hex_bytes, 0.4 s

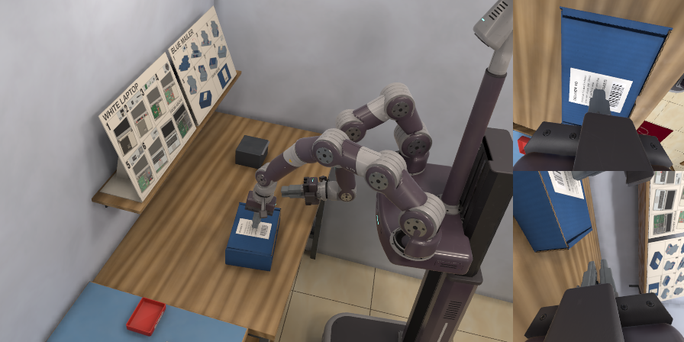R 158 1252 1450, -96 22 17, -21 -98 4, 10. L 52 1274 1304, -13 99 2, 98 13 -17, 0. Base. Camera 2174, 3 62 78, 100 -4 0

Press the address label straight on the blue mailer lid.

800800800800800800E3E80098C7B9800800800FF4800800800
